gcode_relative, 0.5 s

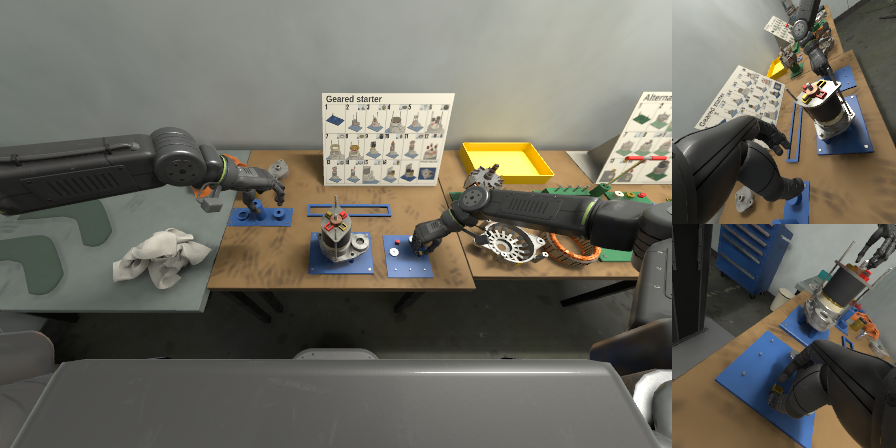R 424 -251 29, -15 -1 -99, -4 100 0, 8, tips 13 24 104, 13 54 105, 6 37 62, -8 34 55, -18 33 50. L 450 158 216, 0 0 -100, -57 82 -1, 39, tips 13 -14 104, 20 -65 105, 5 -66 105, -8 -34 56, -18 -33 50. Base. Head 0 56. Camera 125 0 624, 56 0 -83, 0 -100 0

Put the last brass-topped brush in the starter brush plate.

T1 G91 G1 X-0.2 Y0.9 Z-1.9 A0.0 B0.2 C0.1 S3.8
T1 M100 (thumb) -1.0 3.8 0.0
T1 M100 (index) -0.4 -5.0 -0.2
T2 G91 G1 X0.0 Y0.0 Z0.0 A0.0 B0.0 C0.0 S38.7
